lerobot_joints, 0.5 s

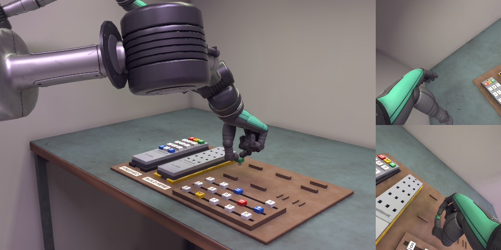R joints 118 51 -118 93 69 -49 55, 642 -250 55, -1 1 -100, 100 -4 -1, 3, tips 18 34 106, 19 58 108, 6 45 65, -10 41 58, -22 41 52. L joints 116 24 -80 61 71 -80 37, 701 126 280, 0 0 -100, -100 0 0, 96, tips 15 12 123, 21 -106 124, 4 -106 125, -13 -107 122, -28 -104 102. Torso joints 179. Base. Camera -55 -800 378, 67 69 -26, 71 -70 -1
{"right_j1.pos": 117.9, "right_j2.pos": 51.3, "right_j3.pos": -117.8, "right_j4.pos": 92.6, "right_j5.pos": 69.4, "right_j6.pos": -48.9, "right_j7.pos": 54.9, "right_grip.pos": 3, "right_thumb_x.pos": 17.5, "right_thumb_y.pos": 33.5, "right_thumb_z.pos": 106.3, "right_index_x.pos": 18.7, "right_index_y.pos": 58.2, "right_index_z.pos": 108.1, "right_middle_x.pos": 6.5, "right_middle_y.pos": 44.6, "right_middle_z.pos": 64.5, "right_ring_x.pos": -9.9, "right_ring_y.pos": 41.3, "right_ring_z.pos": 57.9, "right_little_x.pos": -21.6, "right_little_y.pos": 41.1, "right_little_z.pos": 52.4, "left_j1.pos": 115.9, "left_j2.pos": 23.8, "left_j3.pos": -80.1, "left_j4.pos": 61.1, "left_j5.pos": 71.4, "left_j6.pos": -80.2, "left_j7.pos": 37.1, "left_grip.pos": 100, "left_thumb_x.pos": 15.1, "left_thumb_y.pos": 12.0, "left_thumb_z.pos": 123.1, "left_index_x.pos": 21.1, "left_index_y.pos": -105.7, "left_index_z.pos": 124.2, "left_middle_x.pos": 4.0, "left_middle_y.pos": -106.3, "left_middle_z.pos": 125.3, "left_ring_x.pos": -12.5, "left_ring_y.pos": -106.9, "left_ring_z.pos": 121.6, "left_little_x.pos": -28.1, "left_little_y.pos": -104.5, "left_little_z.pos": 102.2, "t1.pos": 179.5, "forward.pos": 0.0, "left.pos": 0.0, "turn_left.pos": 0.0}

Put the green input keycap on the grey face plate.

{"right_j1.pos": 111.1, "right_j2.pos": 30.4, "right_j3.pos": -113.1, "right_j4.pos": 71.0, "right_j5.pos": 74.1, "right_j6.pos": -48.9, "right_j7.pos": 53.7, "right_grip.pos": 0, "right_thumb_x.pos": 18.3, "right_thumb_y.pos": 37.8, "right_thumb_z.pos": 104.6, "right_index_x.pos": 19.3, "right_index_y.pos": 53.9, "right_index_z.pos": 106.8, "right_middle_x.pos": 6.5, "right_middle_y.pos": 44.7, "right_middle_z.pos": 64.5, "right_ring_x.pos": -9.9, "right_ring_y.pos": 42.3, "right_ring_z.pos": 56.9, "right_little_x.pos": -20.9, "right_little_y.pos": 40.2, "right_little_z.pos": 52.9, "left_j1.pos": 115.9, "left_j2.pos": 23.8, "left_j3.pos": -80.1, "left_j4.pos": 61.2, "left_j5.pos": 71.4, "left_j6.pos": -80.2, "left_j7.pos": 37.1, "left_grip.pos": 100, "left_thumb_x.pos": 15.1, "left_thumb_y.pos": 12.0, "left_thumb_z.pos": 123.1, "left_index_x.pos": 21.1, "left_index_y.pos": -105.7, "left_index_z.pos": 124.2, "left_middle_x.pos": 4.0, "left_middle_y.pos": -106.3, "left_middle_z.pos": 125.3, "left_ring_x.pos": -12.5, "left_ring_y.pos": -106.9, "left_ring_z.pos": 121.6, "left_little_x.pos": -28.1, "left_little_y.pos": -104.5, "left_little_z.pos": 102.2, "t1.pos": 179.7, "forward.pos": 0.1, "left.pos": 0.0, "turn_left.pos": 0.0}
